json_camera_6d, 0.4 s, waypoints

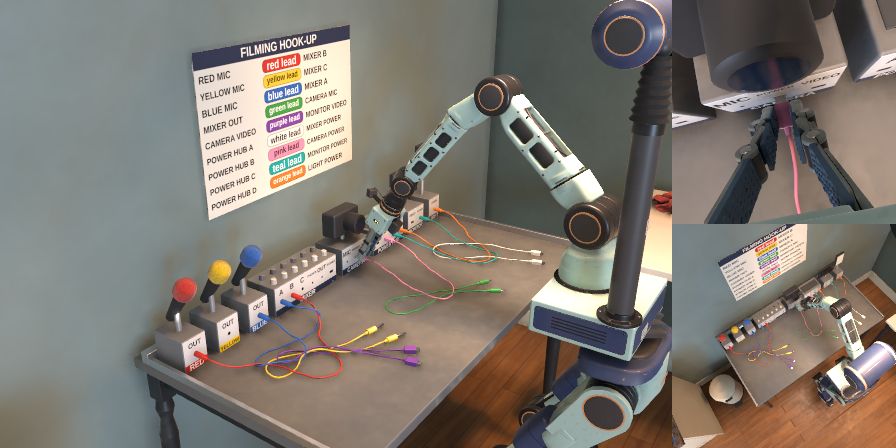R 83 84 1974, -36 70 62, 61 -32 72, 16. Base. Camera 899, -3 -92 -39
{"arm": {"position": [0.083, 0.084, 1.974], "rotation": [-0.706, -0.638, 0.309, 0.609, -0.323, 0.725], "gripper": 0.016}, "base": [0.000, 0.000, 0.000]}

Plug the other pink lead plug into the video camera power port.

{"arm": {"position": [0.074, 0.080, 1.980], "rotation": [-0.704, -0.641, 0.306, 0.608, -0.322, 0.725], "gripper": 0.000}, "base": [0.000, 0.000, 0.000]}
